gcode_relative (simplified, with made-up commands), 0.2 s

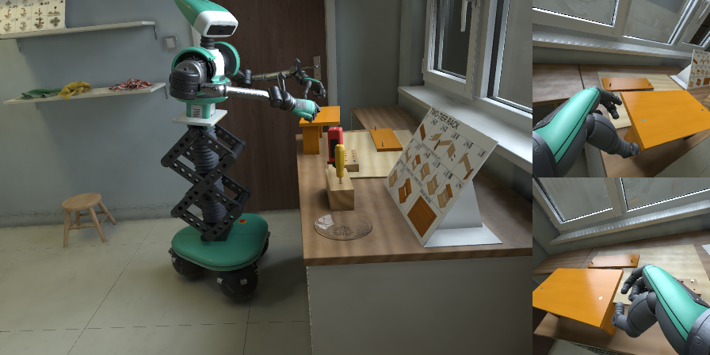R 506 -209 935, 1 79 -62, 100 -2 0, 7, tips 17 31 106, 18 63 108, 7 43 74, -10 40 66, -21 39 59. L 516 210 934, -1 -78 -63, -100 2 0, 66, tips 17 -2 125, 20 -97 126, 5 -68 118, -10 -40 66, -21 -39 59. Base. Camera 616 -1817 1291, -18 92 -36, 98 15 -9

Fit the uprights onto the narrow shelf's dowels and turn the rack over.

T1 G91 G1 X0.0 Y0.0 Z0.0 A0.0 B0.0 C0.0 S7.8
T2 G91 G1 X0.0 Y0.0 Z0.0 A0.0 B0.0 C0.0 S96.0
T2 M100 (thumb) -0.4 2.9 -0.9
T2 M100 (index) 2.0 -1.8 -0.3
T2 M100 (middle) 0.4 -10.4 1.7
